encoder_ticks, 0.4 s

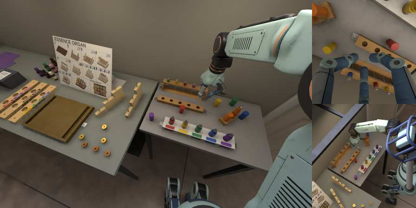R joints -6 15 93 -2 62 -72, 476 43 141, 0 -2 -100, 20 98 -2, 26, tips 0 -21 147, 18 10 147, -18 11 147. Torso joints 203. Base. Camera 49 222 592, 58 10 -81, 16 -99 0
1984,2215,3105,2024,2759,1232,26,0,-21,147,18,10,147,-18,11,147,203,0,0,2048

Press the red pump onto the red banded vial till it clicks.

1931,2362,2862,2026,2849,1161,26,0,-22,147,18,10,147,-18,11,147,203,0,0,2048
